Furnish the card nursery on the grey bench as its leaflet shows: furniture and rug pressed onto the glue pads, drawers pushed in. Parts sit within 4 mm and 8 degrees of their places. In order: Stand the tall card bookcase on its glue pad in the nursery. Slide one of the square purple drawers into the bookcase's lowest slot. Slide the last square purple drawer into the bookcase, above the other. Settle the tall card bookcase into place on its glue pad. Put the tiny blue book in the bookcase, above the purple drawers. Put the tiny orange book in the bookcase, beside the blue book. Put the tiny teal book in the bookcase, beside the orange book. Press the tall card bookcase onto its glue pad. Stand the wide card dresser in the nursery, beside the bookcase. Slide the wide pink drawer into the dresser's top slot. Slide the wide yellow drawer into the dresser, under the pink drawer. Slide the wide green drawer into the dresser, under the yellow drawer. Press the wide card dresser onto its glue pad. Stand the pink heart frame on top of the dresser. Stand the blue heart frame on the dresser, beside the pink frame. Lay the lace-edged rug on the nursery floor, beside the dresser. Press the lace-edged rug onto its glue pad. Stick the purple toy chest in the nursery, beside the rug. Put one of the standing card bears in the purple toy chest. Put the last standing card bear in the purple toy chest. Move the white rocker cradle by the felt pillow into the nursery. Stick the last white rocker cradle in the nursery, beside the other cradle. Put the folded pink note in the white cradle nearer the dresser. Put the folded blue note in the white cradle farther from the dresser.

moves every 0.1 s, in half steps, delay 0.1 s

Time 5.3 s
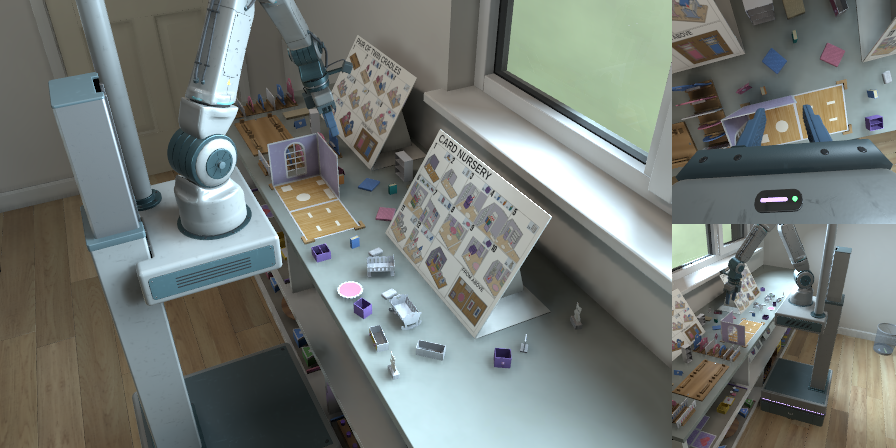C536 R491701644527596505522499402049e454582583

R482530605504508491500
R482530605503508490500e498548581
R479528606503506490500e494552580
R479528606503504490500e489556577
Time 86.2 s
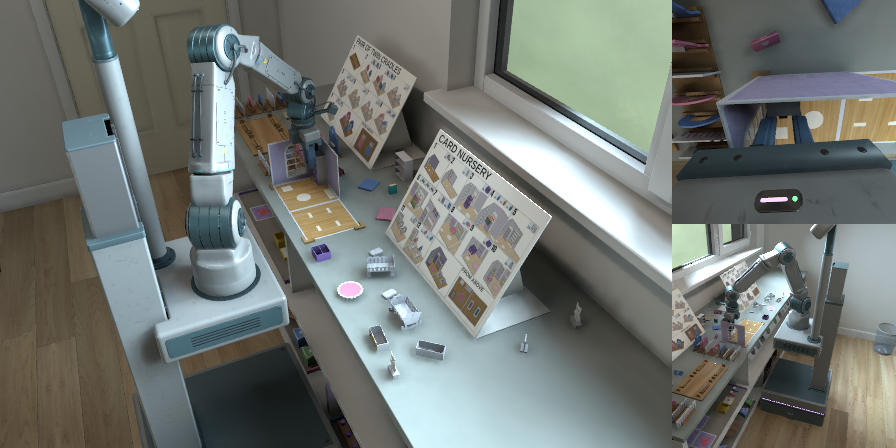C536 R474734654507600504541500409020e432624591

R489500495
R479500492
R483498494
hold
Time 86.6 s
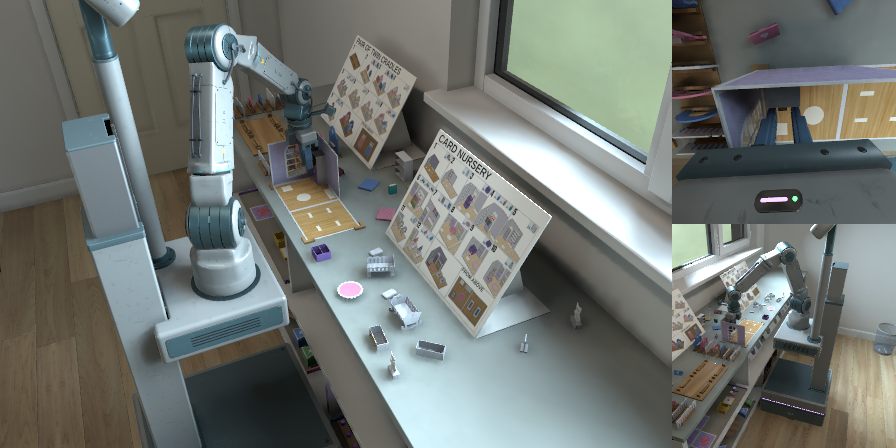C536 R471734653507600504541501409019e430623590

R502500501502502492500
R504498502506506483500
R503496499510506480500
R503496499510504480500
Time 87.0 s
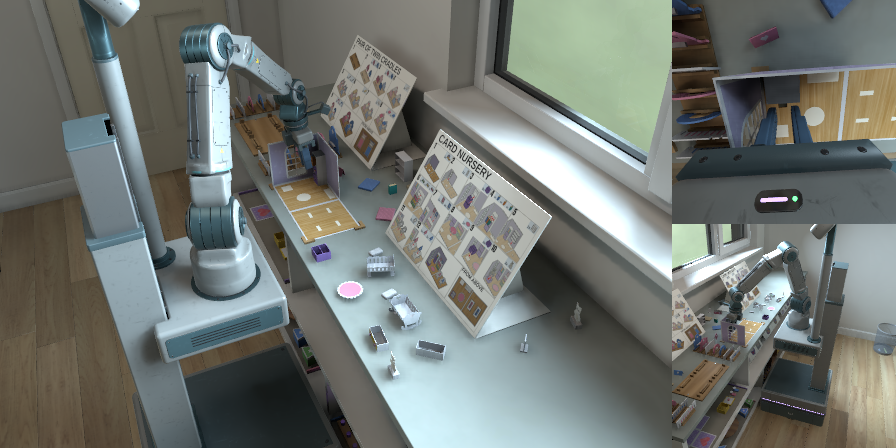C536 R472734653517598507538501408019e427622588

R502498501504502487500
hold
hold
R501500498500502500482
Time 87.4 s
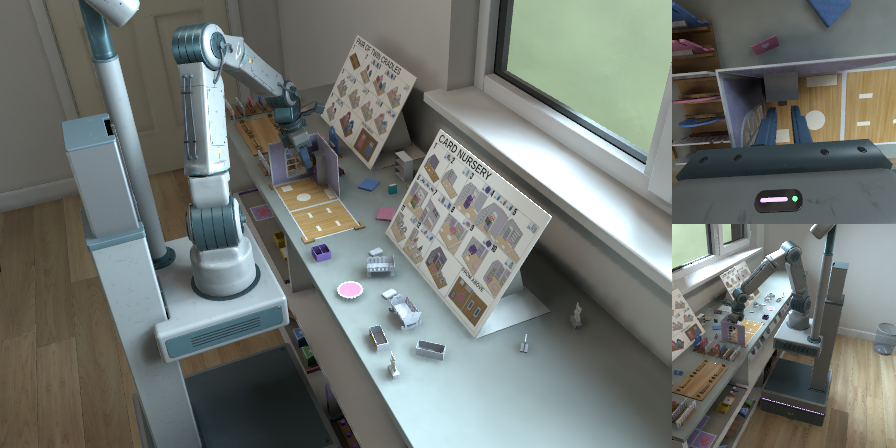C536 R472733653523597509537500407019e425622587

hold
hold
hold
hold
R505498503e496502504
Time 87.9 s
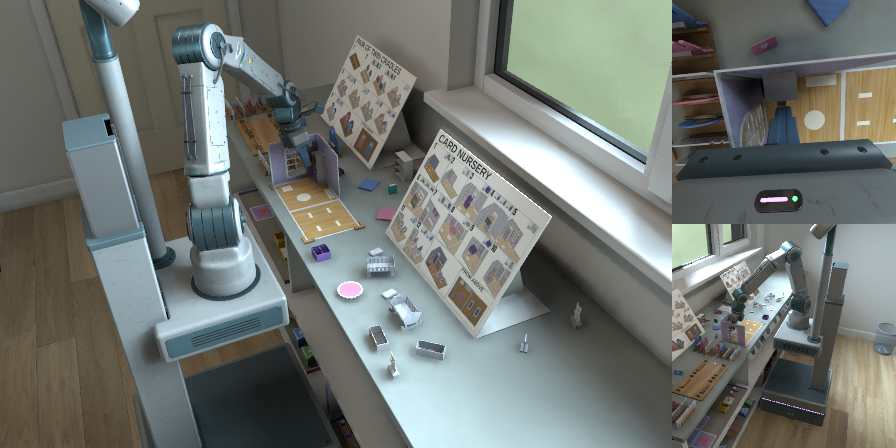C536 R472733653523597509536500407000e425622587

R513498504
R515500505
R512502504
R505500503
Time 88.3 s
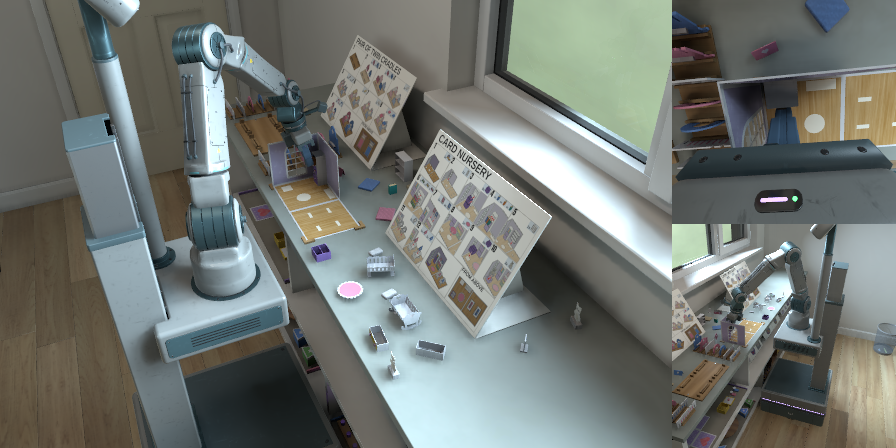C536 R475733654523597509536500407000e425623589

hold
hold
R487496494
R476490486
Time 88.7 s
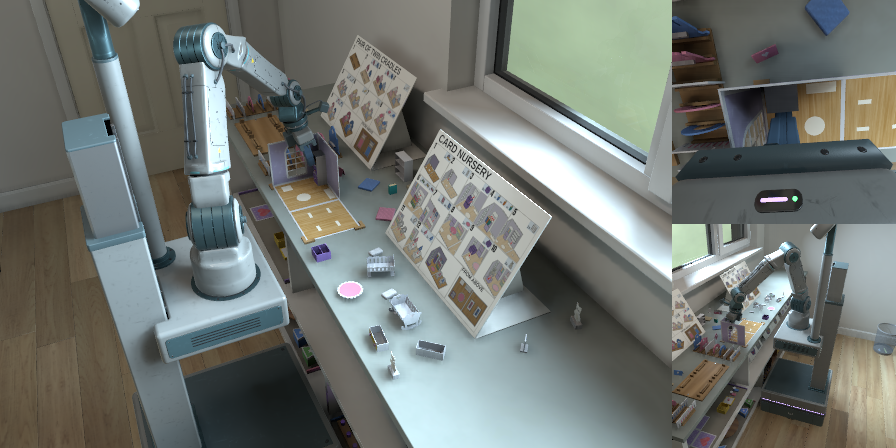C536 R475733654523597509536500407000e425622588

R476472481
R484458479
R491456482
R494468486500500500540
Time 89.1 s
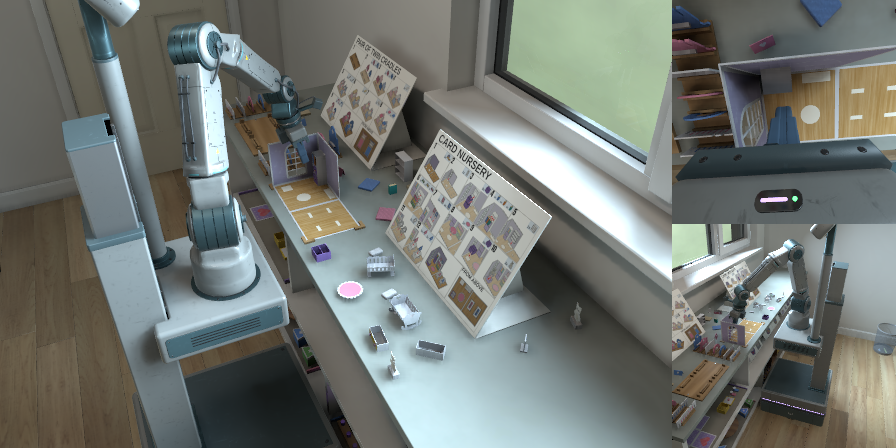C536 R470726650523597509537500407000e424619579

R496484494500500500540
R499494497500500500540
R500500500500500500515
hold
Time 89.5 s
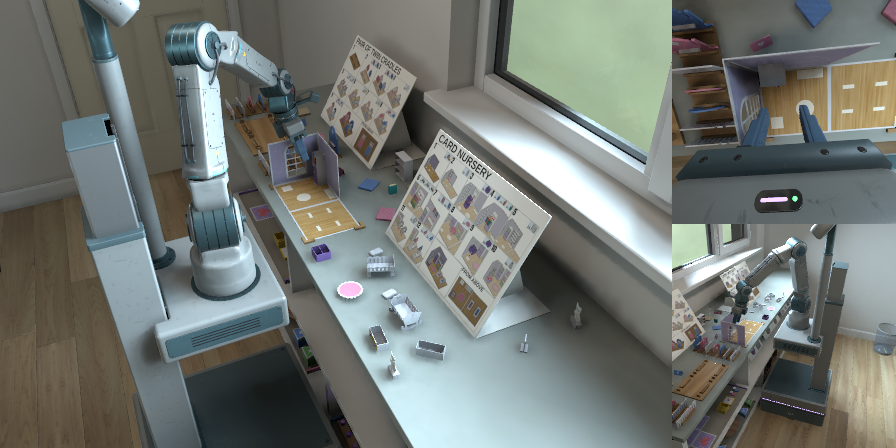C536 R470723649523597510536501407045e424618577

hold
hold
hold
R514484498
R532468494
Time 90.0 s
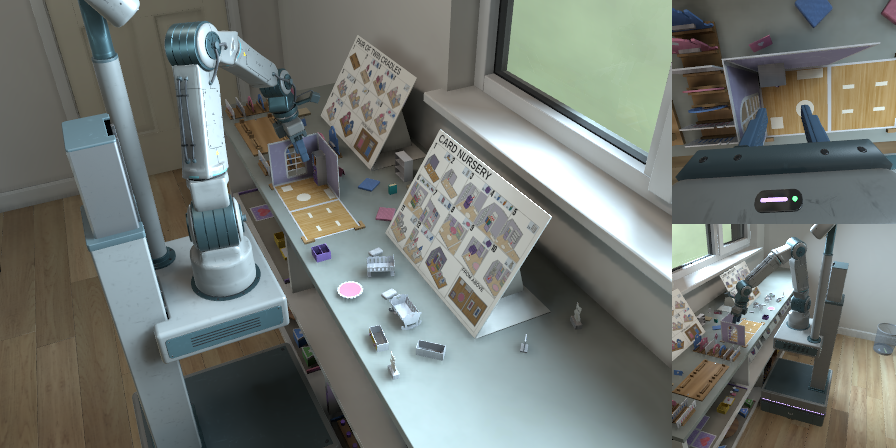C536 R470723649523597509537500407045e424618577

R553454488499500502500
R568450484498498504481
R582460483496498507500
R588474479496500509500
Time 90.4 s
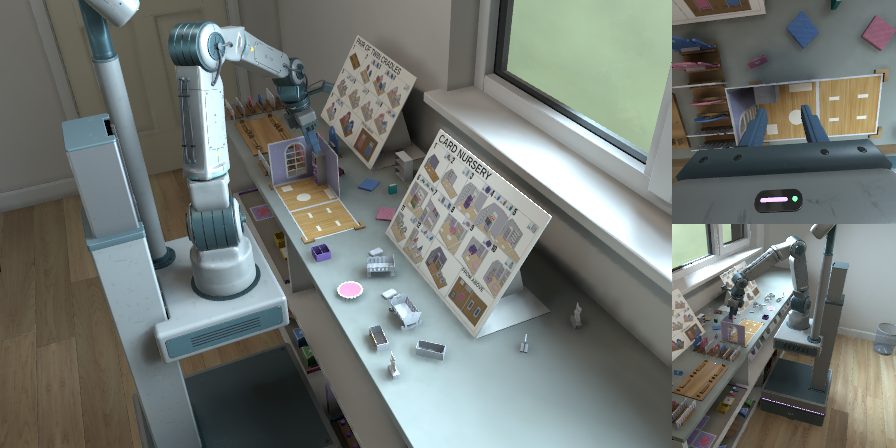C536 R482713646521597509537500407029e429617575

R580488482496500509500
R569496483498498508500
R563502484499498506500
R566508484496500507500
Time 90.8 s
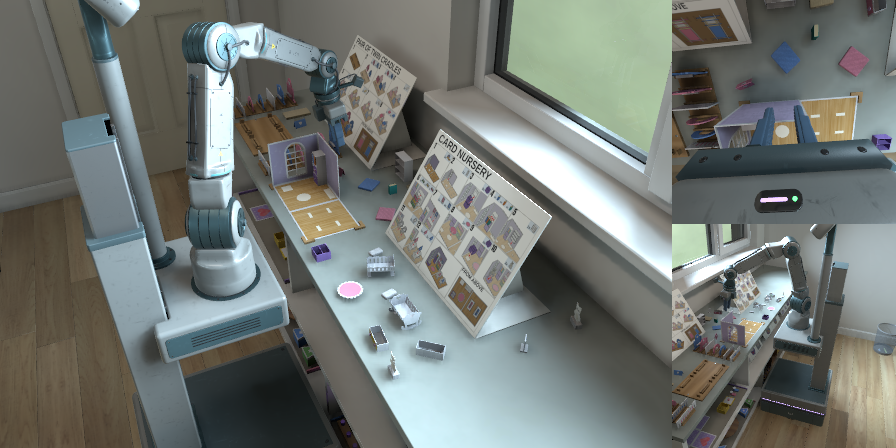C536 R499711642514599506538501408026e435619580

R575520484496500507500
R582534483496498507500e549532551
R578554483496498507500e552536552
R567570486e554540549
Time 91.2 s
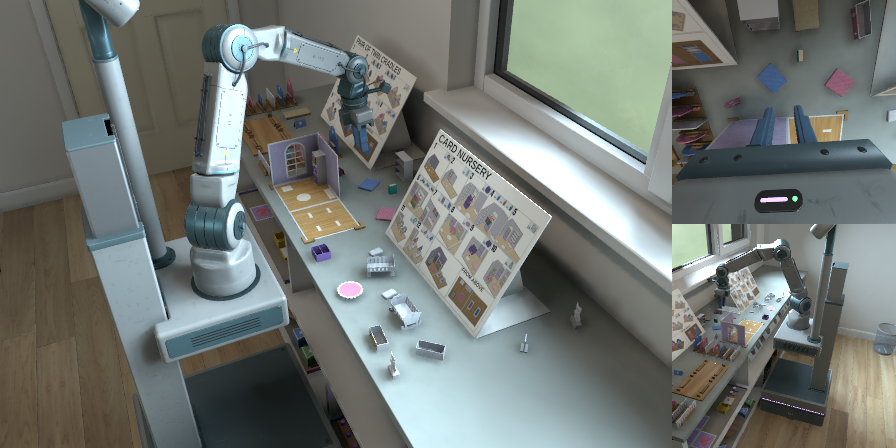C536 R516717638508600503539500408026e446626591

R556578490499500502500
R544576493
R531562495
R522542495
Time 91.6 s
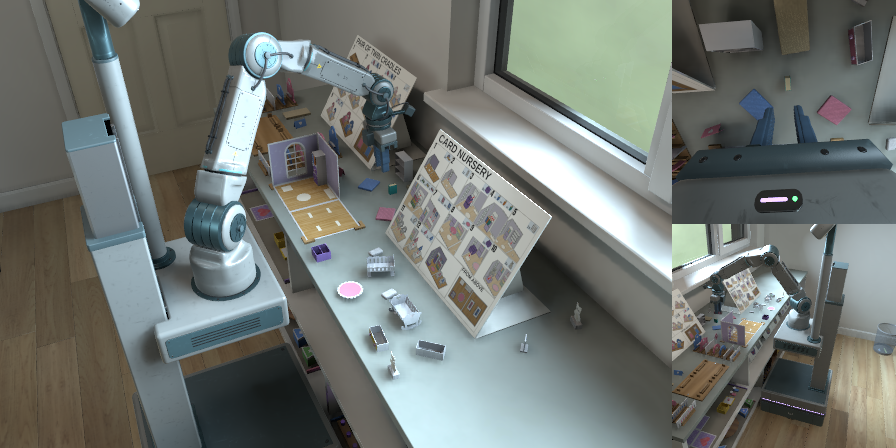C536 R527733636506600502539500408026e455634598

R510520498
R504506500500500500500
hold
hold
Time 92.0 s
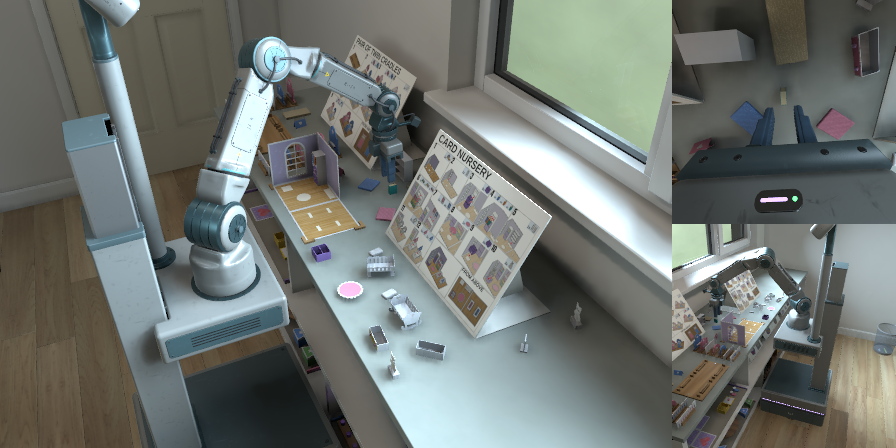C536 R529737636506600502539500408026e457635599

R498520499500502500500
R498542499
R498552499500504500500
R498548499
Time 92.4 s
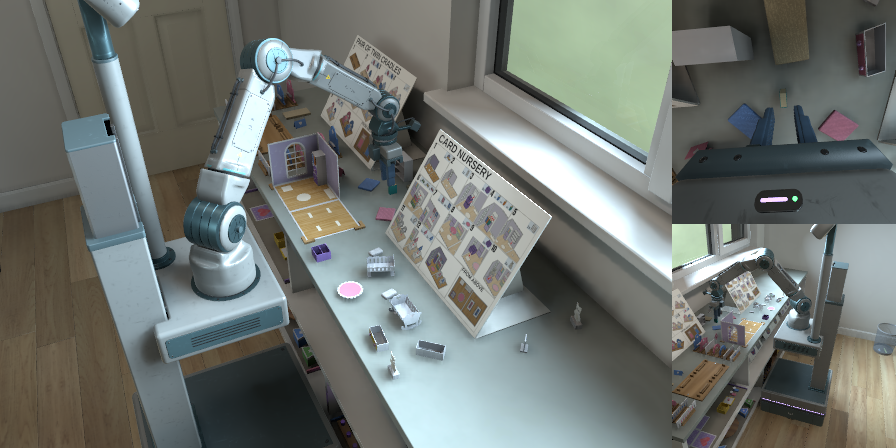C536 R529743636506600502538500408026e459638601

R498538499
R501528498
R501514498
hold
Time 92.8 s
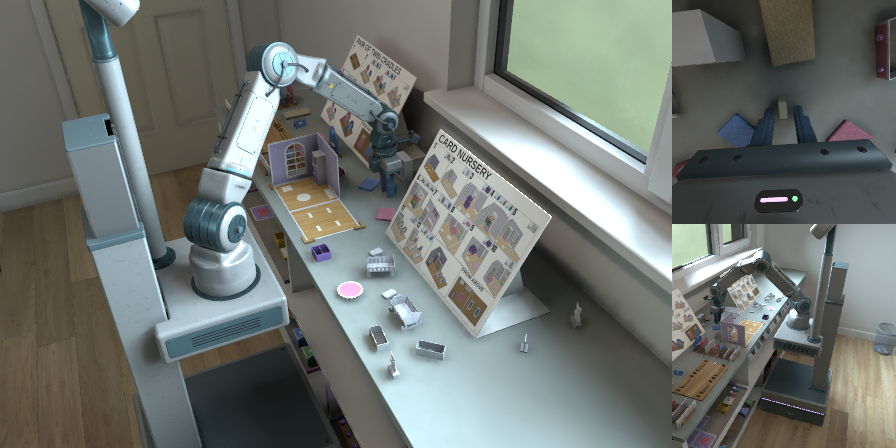C536 R529750636507600503537500407026e461640603

R498506499500500500482
hold
hold
hold
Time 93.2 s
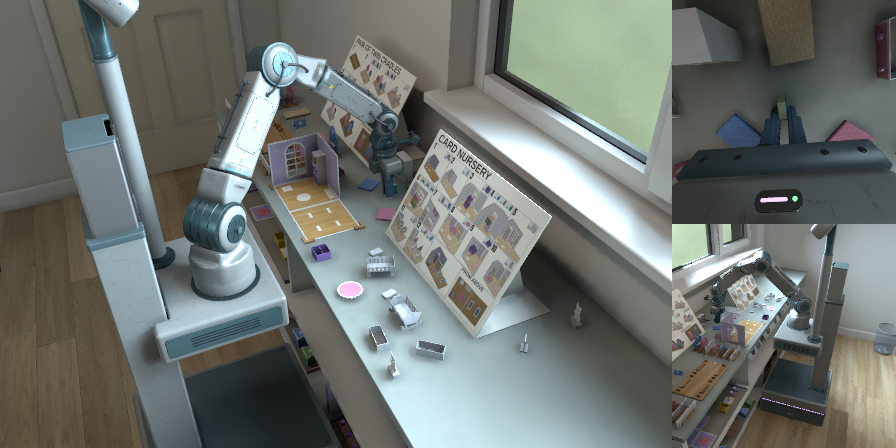C536 R529750636507600503537500407010e461640603

hold
R500506500500500500497
R500506500500500500506
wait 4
R497482501
R495458502
R483428503
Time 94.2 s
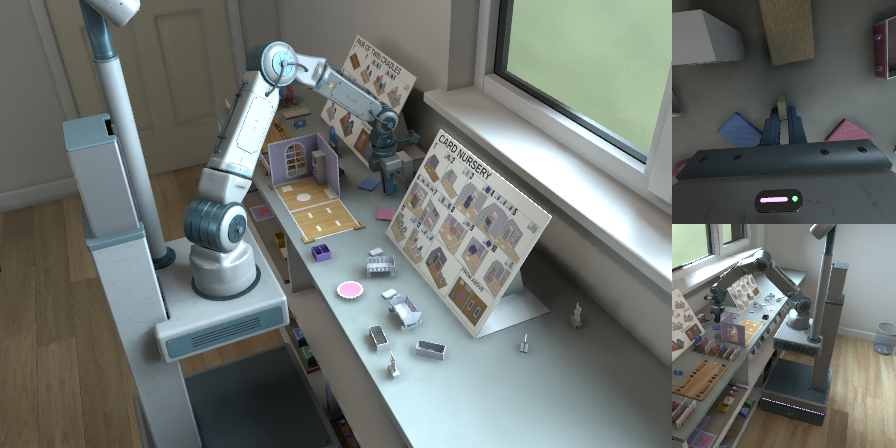C536 R528746636507600503537500407010e459638601

R469412505e453460473
R457406506e446458469
R452408507
R441416511
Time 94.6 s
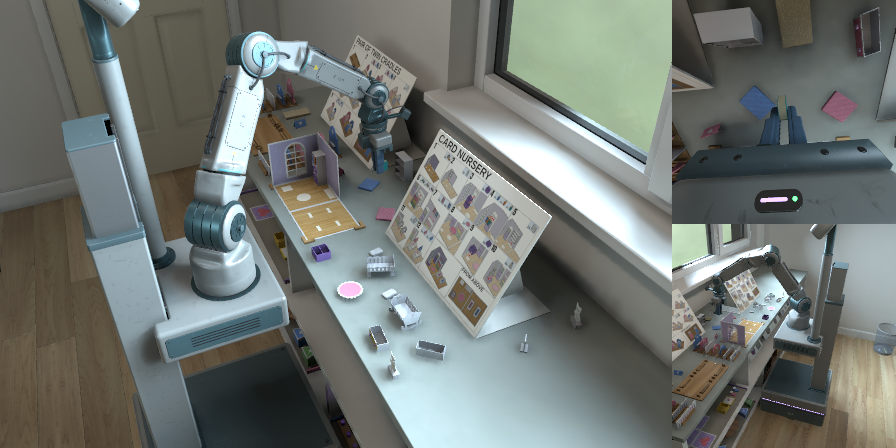C536 R520727637507600503537500407010e448629594

R428424516
R418438517
R412450519
R417464519
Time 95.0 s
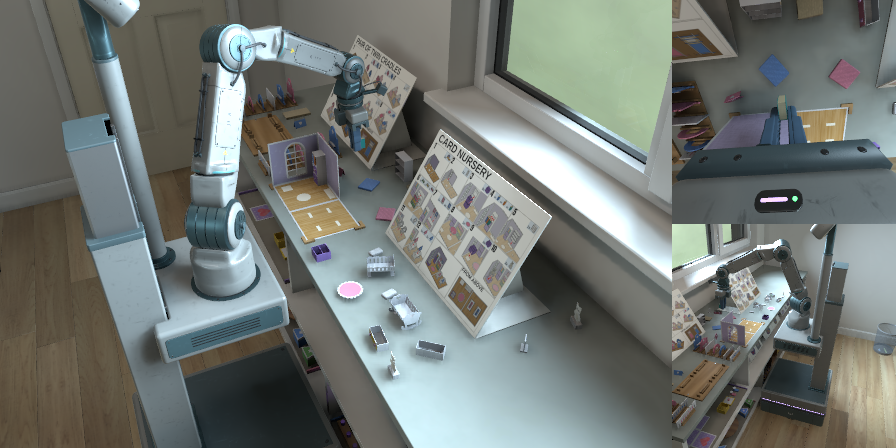C536 R500711642507600503537500407010e437621584

R426474519
R432482516
R432488516
R421496519
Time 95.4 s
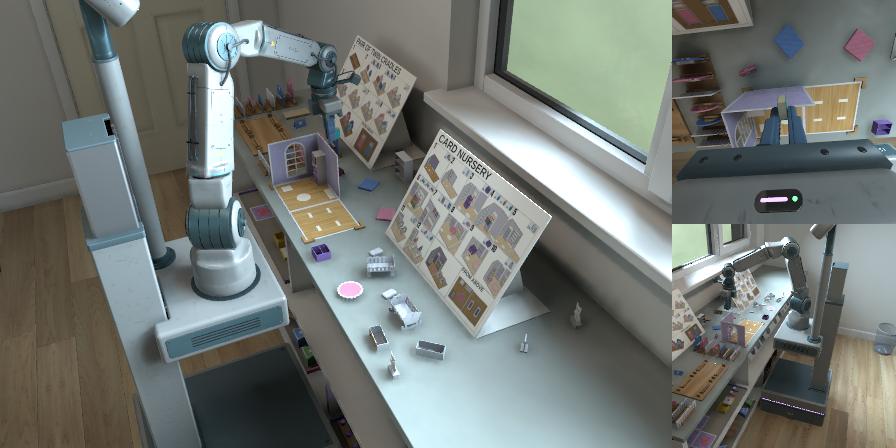C536 R487708645507600503537500407010e432618578

R412508521
R420538518
R442570514
R470590507e487514540
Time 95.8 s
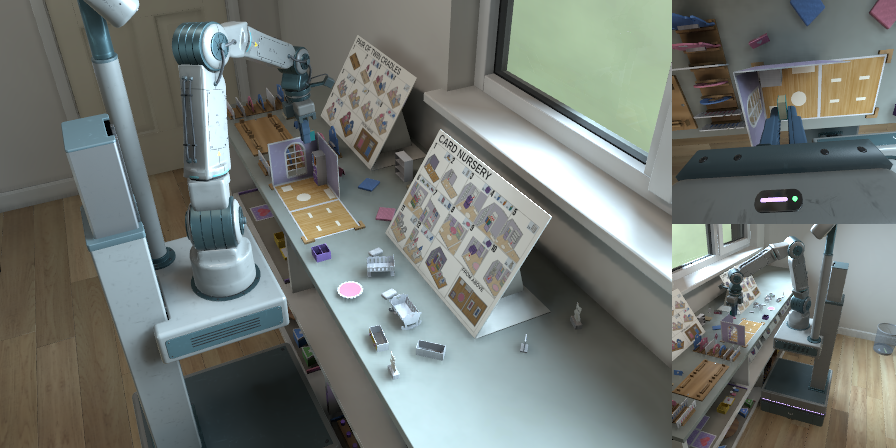C536 R470716649507600503537500407010e428618578

R490590502502500501500
R498574499
R501552498
R501526498
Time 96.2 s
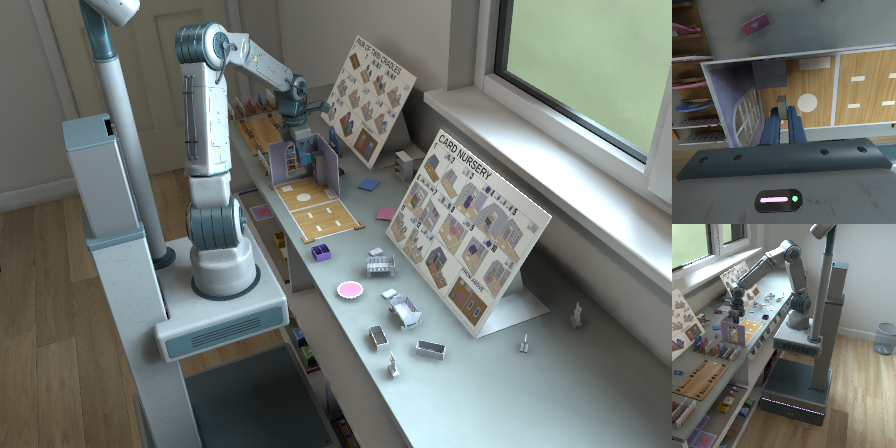C536 R469732649506600503537501407010e427622587

hold
hold
hold
R510502503
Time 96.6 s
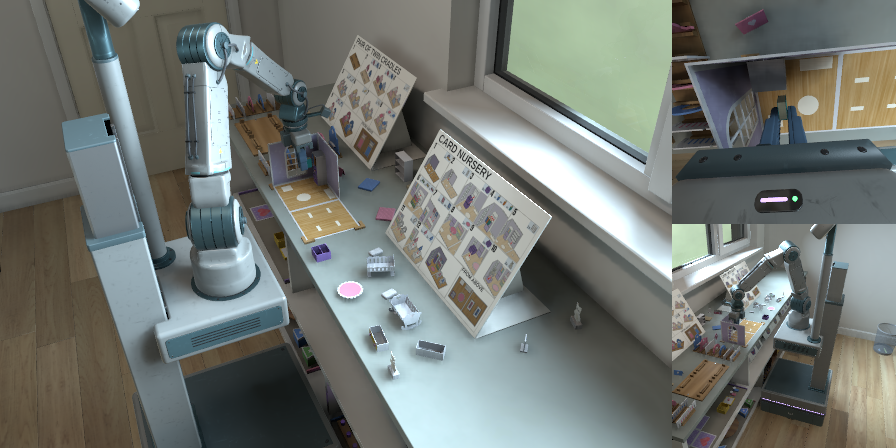C536 R469733649506600503537501407010e427622587

R517504506501500498500
R515504505
R510500503
R506500501
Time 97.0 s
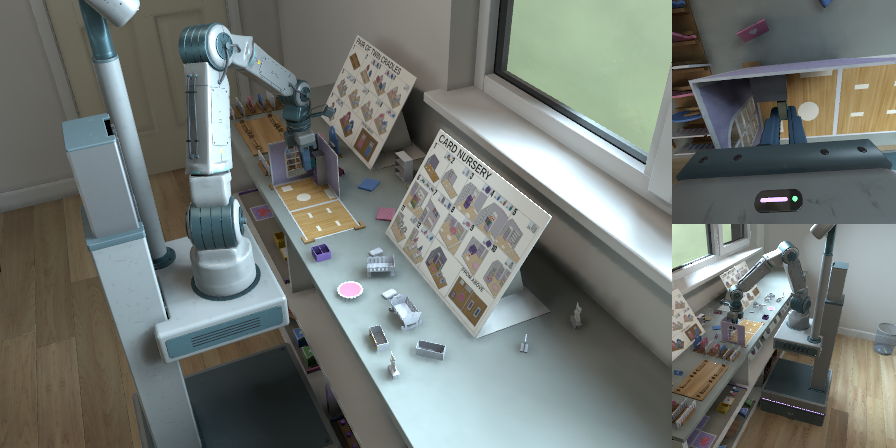C536 R472734650507600504537501407010e428623589

R505500503
R504500504500506500500
R503500504500510500500
R504500504500512500500
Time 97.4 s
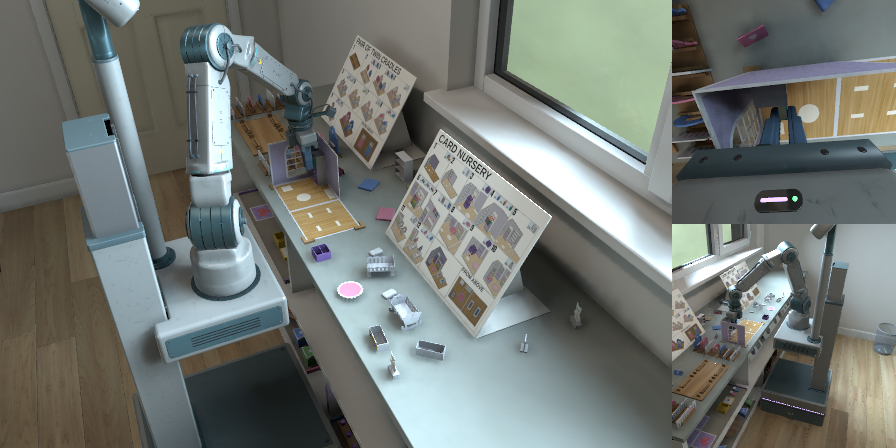C536 R473734651507600503533501406010e428623590

R507500504500510500500
hold
hold
hold
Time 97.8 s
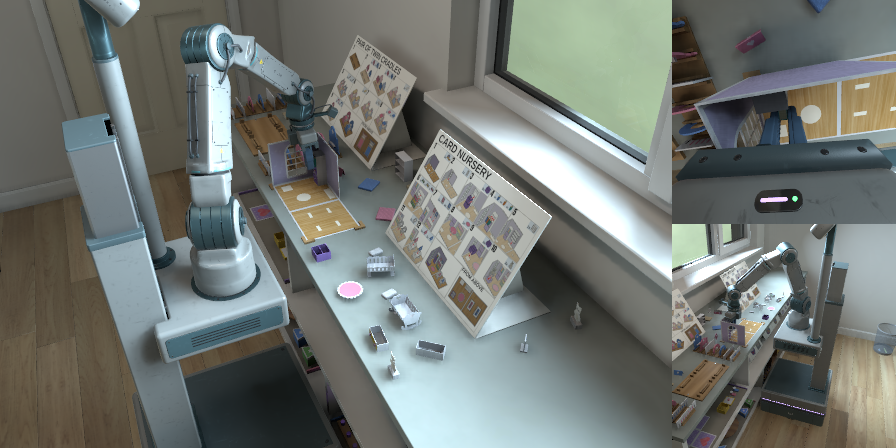C536 R474734651507600503529501404010e428624591

R502500501
R505502503
R507502504
R505502503
hold
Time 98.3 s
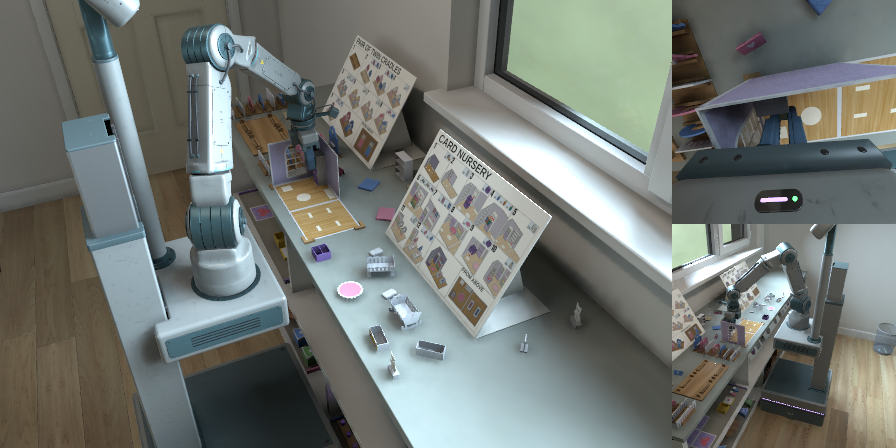C536 R475734652507600503529501404010e429624592

R502500501500500500510
R503500499500500500509
hold
hold
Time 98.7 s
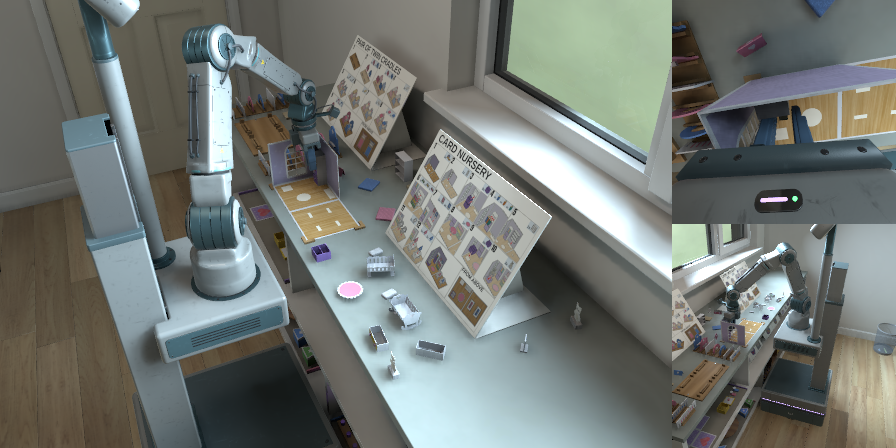C536 R475734652507600503529501404019e429624592

R498500499
R488500496
R479500492
R483498494
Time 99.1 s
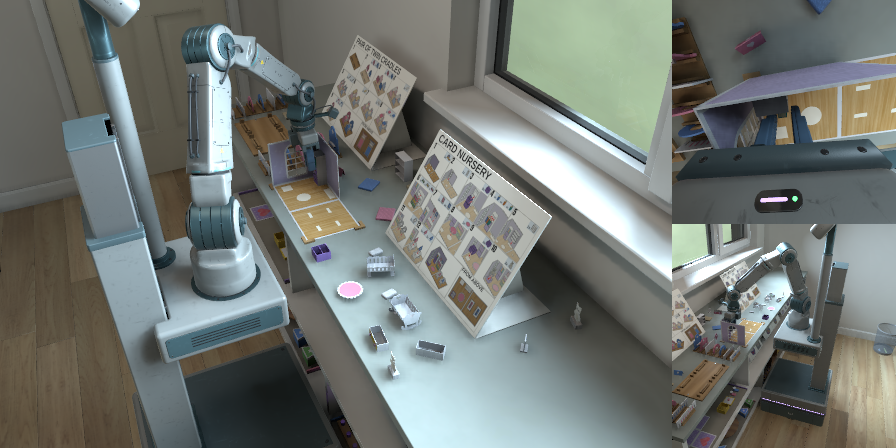C536 R473734651507600503529501404019e428624591

R495500497501500498500
R501498503503498490500
R500496504506494483500
R497494505506492479500
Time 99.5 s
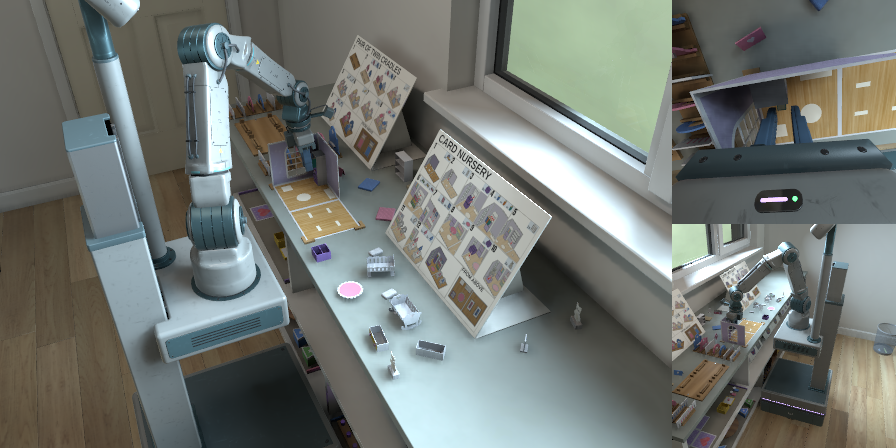C536 R472734651516599506532501405019e426623589

R500494504505492480500
R498496504504496488500
hold
R502500501501500498500
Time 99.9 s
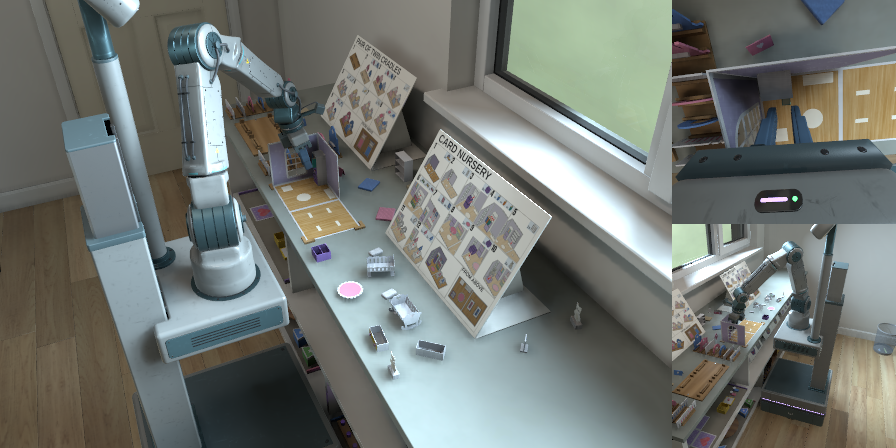C536 R472733652523597509534501406019e422622587

R503500499501500498482
R501500498500500500500
hold
hold
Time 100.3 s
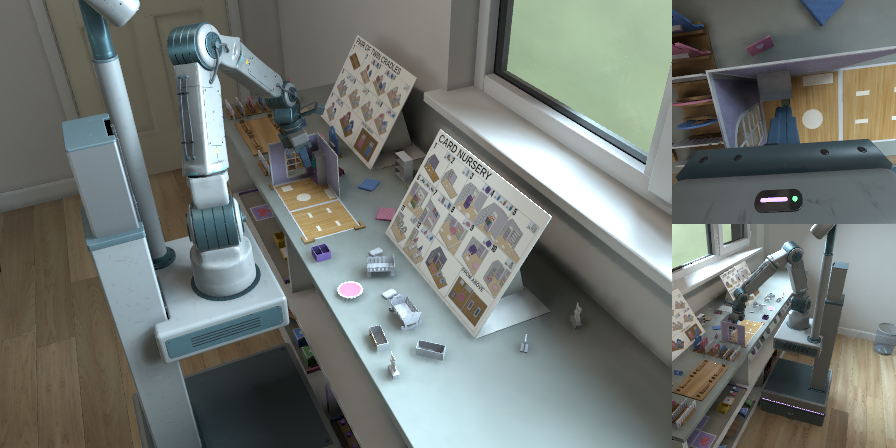C536 R472733652523597509534501406000e422622587

hold
R507500504
R515500505
R517500506
R512500504
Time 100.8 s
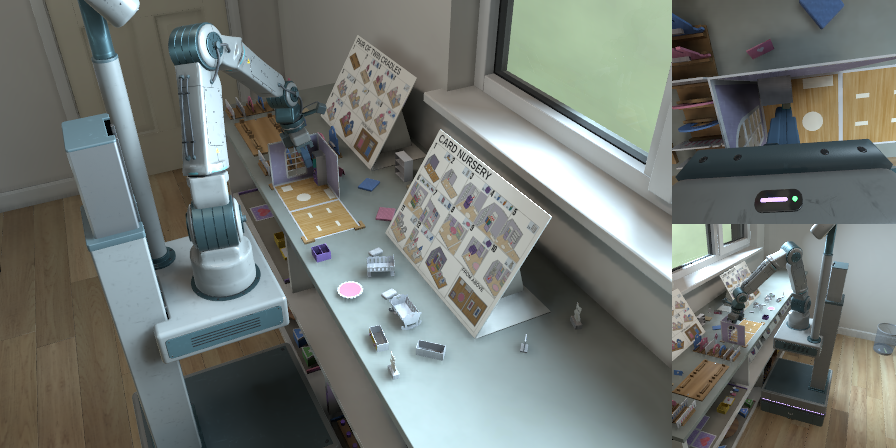C536 R474733653523597509534501406000e423623588

R506500501
hold
hold
R487496496
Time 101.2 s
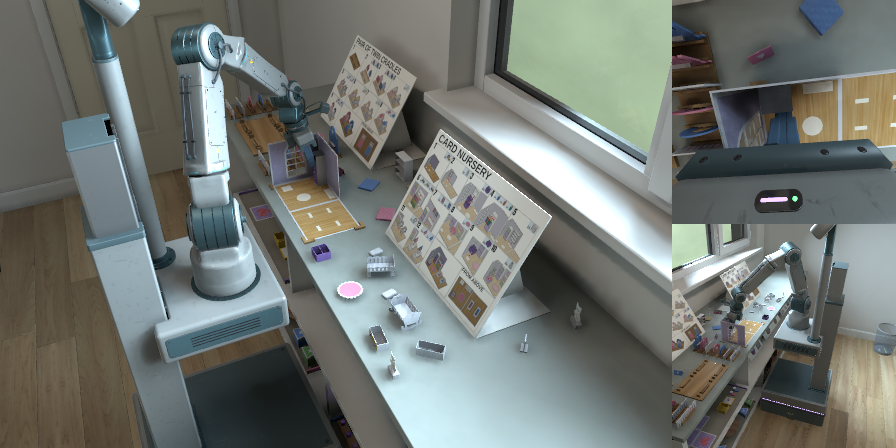C536 R476733653523597509534501406000e424623589

R474490489
R473472487
R481458488
R487458489
